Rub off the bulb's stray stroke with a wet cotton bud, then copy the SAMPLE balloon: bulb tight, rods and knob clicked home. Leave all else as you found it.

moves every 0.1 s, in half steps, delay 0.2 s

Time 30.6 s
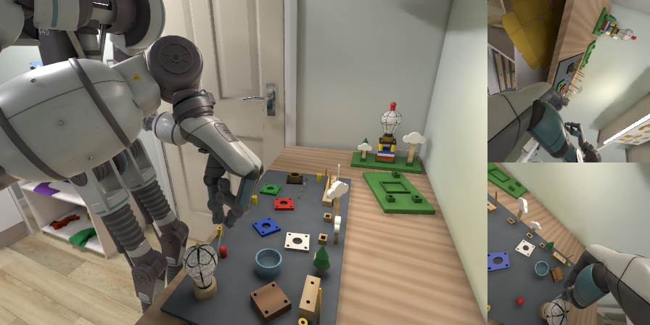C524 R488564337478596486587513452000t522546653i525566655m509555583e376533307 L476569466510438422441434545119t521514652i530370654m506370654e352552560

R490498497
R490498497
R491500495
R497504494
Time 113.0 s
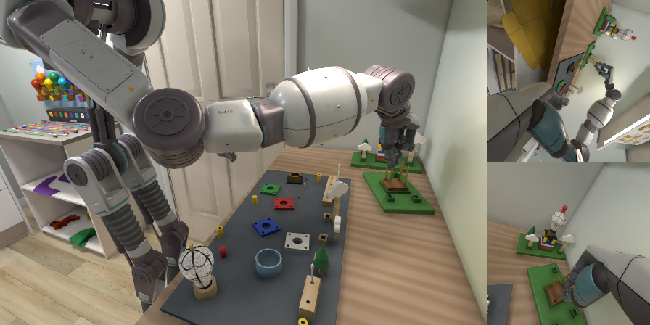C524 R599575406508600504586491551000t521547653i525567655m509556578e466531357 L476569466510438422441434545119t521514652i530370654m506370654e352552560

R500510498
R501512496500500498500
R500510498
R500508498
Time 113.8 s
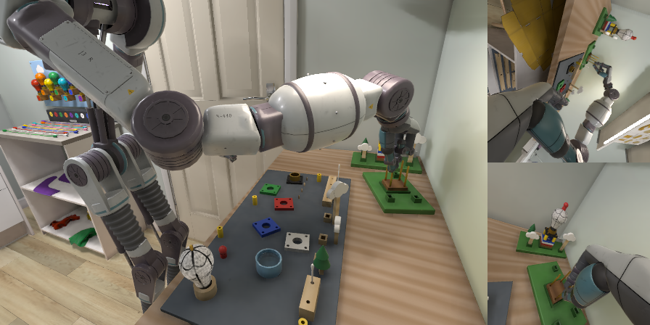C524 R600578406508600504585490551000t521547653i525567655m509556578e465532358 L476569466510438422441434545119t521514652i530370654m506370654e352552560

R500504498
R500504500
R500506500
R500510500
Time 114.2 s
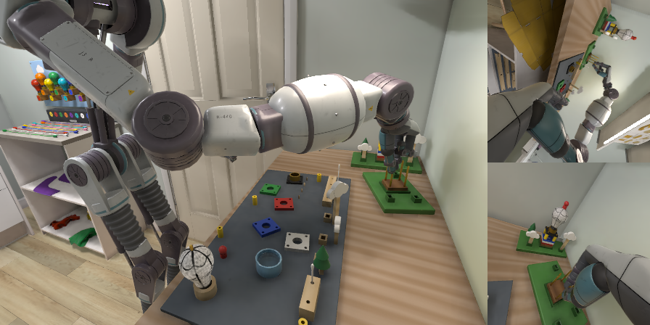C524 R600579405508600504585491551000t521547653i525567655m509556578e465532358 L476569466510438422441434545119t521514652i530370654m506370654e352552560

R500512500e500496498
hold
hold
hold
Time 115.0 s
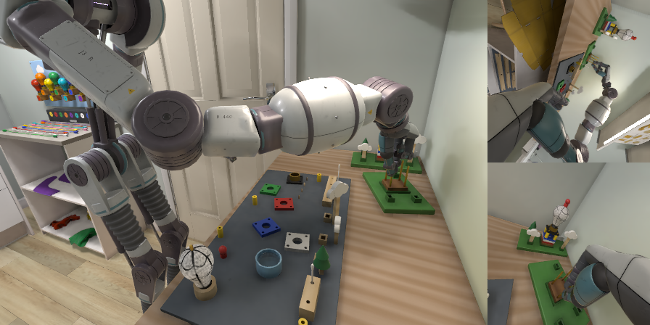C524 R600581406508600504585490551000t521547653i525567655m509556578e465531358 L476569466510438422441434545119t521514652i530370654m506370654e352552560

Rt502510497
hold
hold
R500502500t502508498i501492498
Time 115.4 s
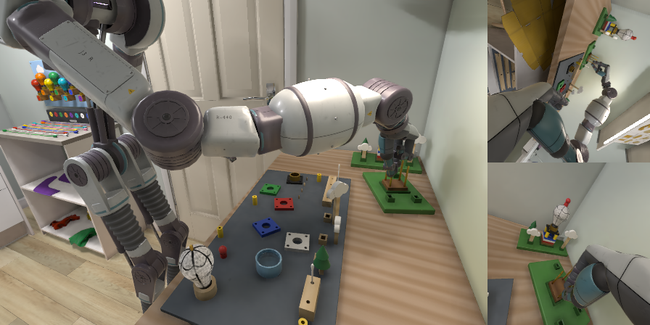C524 R600582406509600504585490551000t522547653i525567655m509556578e465532358 L476569466510438422441434545119t521514652i530370654m506370654e352552560

R500500500t500503499i500497499
Rt500499500i500500499
Ri500501500
Rt500499500i500501500
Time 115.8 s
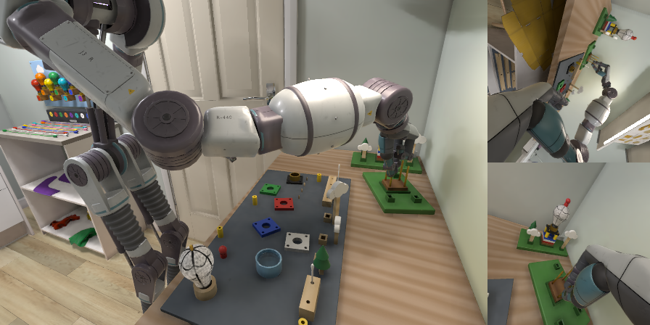C524 R600582406508600504585490551000t522546653i525567655m509556578e465532358 L476569466510438422441433545119t521514652i530370654m506370654e352552560

Ri500501500
Rt501497500i500503500
Rt500493499i499509499m500498503
Rt500492500i499509500m500499505
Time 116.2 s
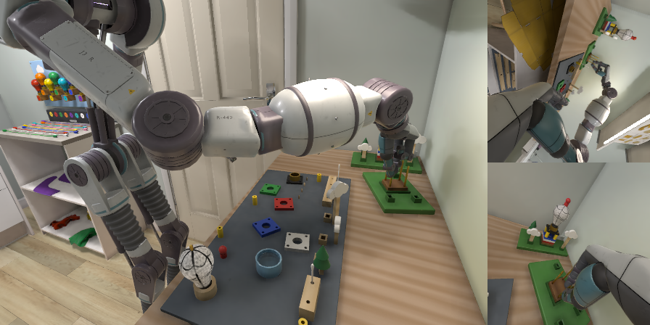C524 R600582406508600504585491551000t521545653i525569655m509556578e465532358 L476568466510438422441434545119t521514652i530370654m506370654e352552560

R500496500t500495500m500499510
R500480500
R500460500m500500504
R500456500m500500503
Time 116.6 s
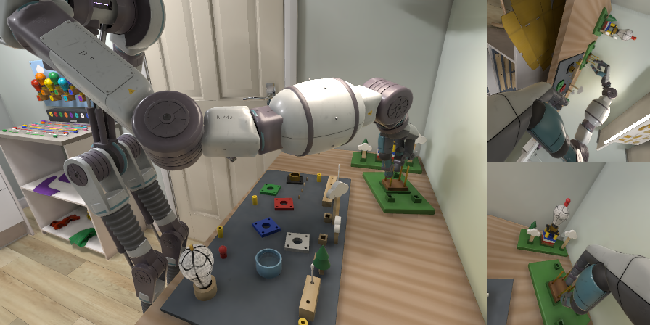C524 R600581406508600504585491551008t522538653i524578655m509554586e465532358 L476569466510438422441434545119t521514652i530370654m506370654e352552560

R500466500m500500503
R500482500
Rm500500503
Rm500501502
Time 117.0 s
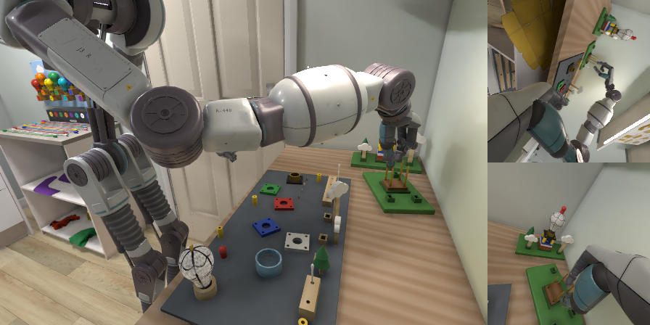C524 R600574406508600504585490551008t522537653i524578655m509554590e466530356 L476569466510438422441434545119t521514652i530370654m506370654e352552560

hold
hold
Rt499495501i500508501m499500505
Rt499480503i501524503m498504525
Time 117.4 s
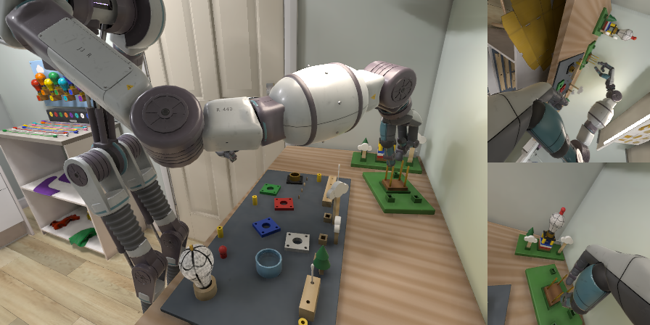C524 R600573406508600504585491551009t522537653i524578655m509555593e466529356 L476569466510438422441434545119t521514652i530370654m506370654e352552560

Rt500464502i502536501m497530551
Rt501460499i504536498m498558552
Rt501468496i504526496m499568533
Rt500482496i504516497
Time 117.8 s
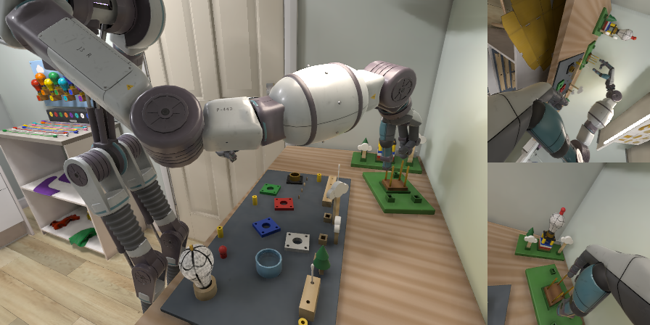C524 R600573406508600504585490551057t521511656i525608658m507569634e466529356 L476569466510438422441434545119t521514652i530370654m506370654e352552560

Rm500523501
hold
R496500499t500503501i501499501m500497500
R476494499500506500500t500506502i500496501m500492500
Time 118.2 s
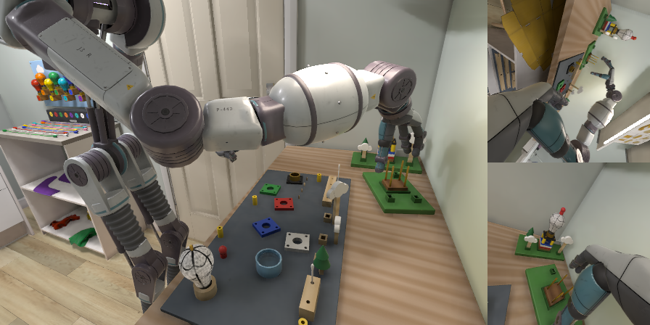C524 R600573406508600504585490551119t521487652i529628654m506629655e466529356 L476569466510438422441434545119t521514652i530370654m506370654e352552560

R452490496500512502500t500510501i500493500m500489500
R426490494499518504500t500511500i500491500m500489500
R408494492499522504500t500510500i500490500m500489500
R398504492499524504500t500510500i500490500m500489500
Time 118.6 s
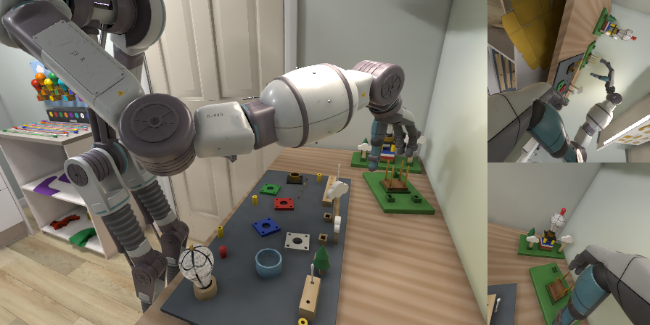C524 R593572405508600504588491546105t522495654i530622655m506620655e462532353 L476569466510438422441433546119t521514652i530370654m506370654e352552560

R394510492499524504500t500510500i500489500m500489500
R394516492499524504500t500511500i500489500m500495500
R394520492499526506500t500509500i500495500m500495500
R394524494499526506500t500503500i500496500m500496500
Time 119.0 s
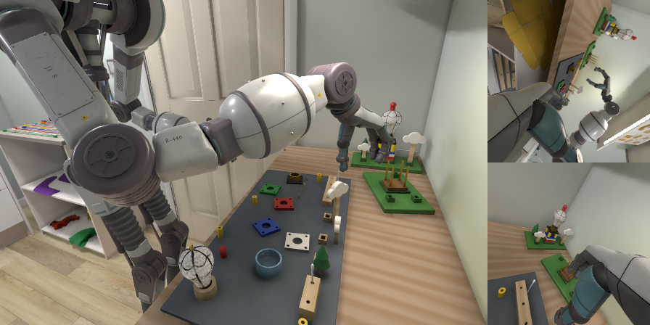C524 R572573404507600502595493530079t522508653i530608655m506606655e446541344 L476569466510438422441434545119t521514652i530370654m506370654e352552560

R396524494499526506500t500502500i500497500
R396524492499526506500m500499500e424528480
R396522492499524506500t499500500i500499500m500499500
R394522492497524506500
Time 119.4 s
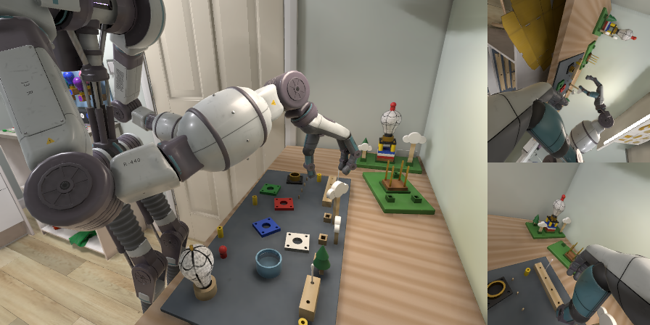C524 R550577402504600501599495512068t522513653i530603655m506602655e429549339 L476569466510438422441434545119t521514652i530370654m506370654e352552560

R398524492497524506500t500504500i500497500m500498500
R416532493499520506500t500501500i500499500m499500500
R440538496499516504500t500503500i500498500m500499500
R468540498t500499500i500501500m500501500
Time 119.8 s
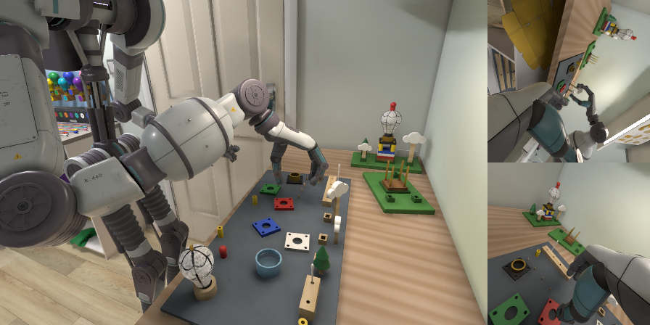C524 R529582401502600500600498495065t521515653i529601655m506601655e412555336 L476568466510438422441434545119t521514652i530370654m506370654e352552560

R488536500
R498524500
hold
hold
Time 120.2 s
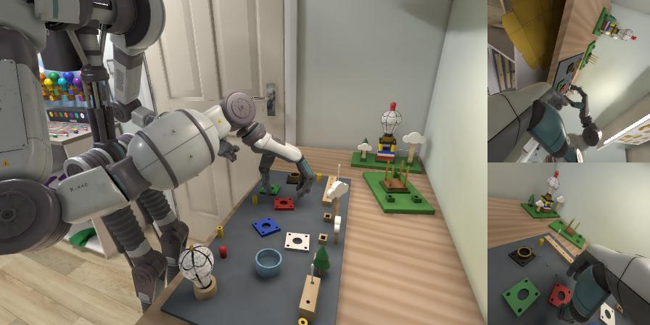C524 R523589400501600500599499489065t521515653i529601655m506601655e404558337 L476568466510438422441434545119t521514652i530370654m506370654e352552560

hold
hold
R502514500
R502526500
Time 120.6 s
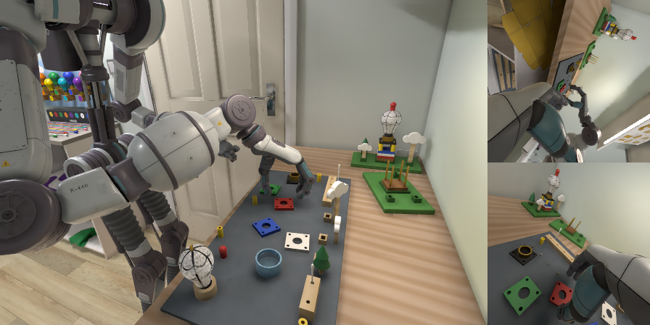C524 R523590400501600499599499490066t521515653i529601655m506601655e404558337 L476568466510438422441434545119t521514652i530370654m506370654e352552560

R502534500
R502530500500502500500
R500524500e498502502
R500518500
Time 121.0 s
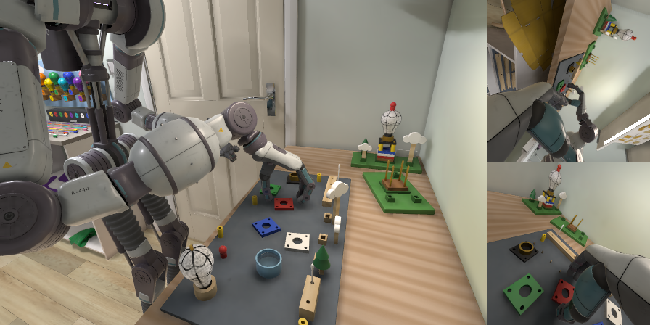C524 R523595400500600499599500490066t521515653i529601655m506601655e403559338 L476569466510438422441434545119t521514652i530370654m506370654e352552560

R500510498
hold
hold
Rt500501500i500499500m500499500
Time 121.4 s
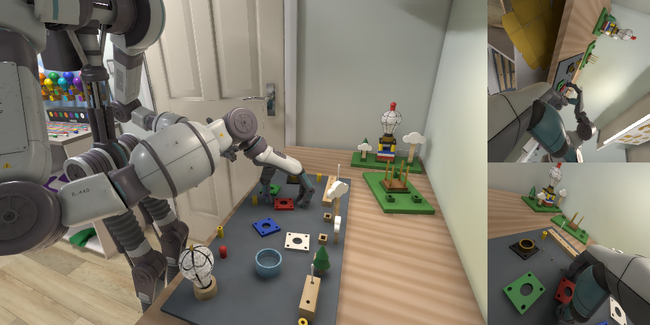C524 R523597400501600500599499489066t521515653i529601655m506601654e402559338 L476568466510438422441434545119t521514652i530370654m506370654e352552560

Rt500504500i500496500m500496500
Rt500505500i500495500m500495500
Rm500495500
Ri500495500m500495500
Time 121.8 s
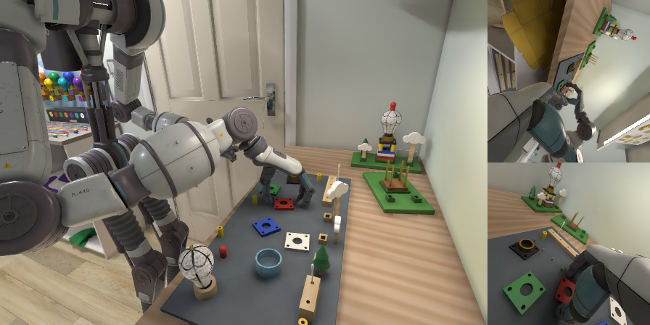C524 R523597400501600500599499489065t521515653i529600655m506600654e402559338 L476569466510438422441433545119t521514652i530370654m506370654e352552560

Rm500495500
Rt500501500i500495500m500495500
Rm500495500
Ri500495500m500495500
